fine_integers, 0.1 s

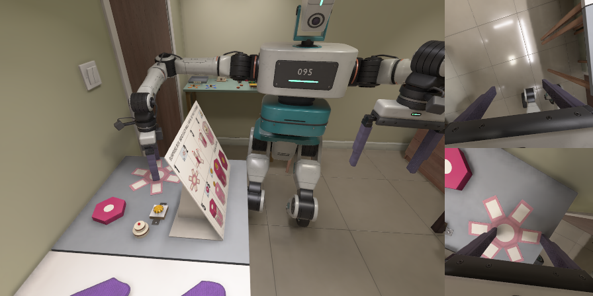R 380 -505 13, 1 0 -100, -89 -45 -1, 120. L 426 199 172, 0 0 -100, 0 -100 0, 128. Base. Camera 943 -115 512, -82 -19 -55, -22 98 -1
37973,-50535,1252,-26698,16469,-118,12022,42550,19946,17156,31389,4,14,12800,0,0,0

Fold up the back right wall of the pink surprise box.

37957,-50504,549,-27201,16777,598,11741,42669,19836,17162,31408,5,-12,12800,-6,2,0
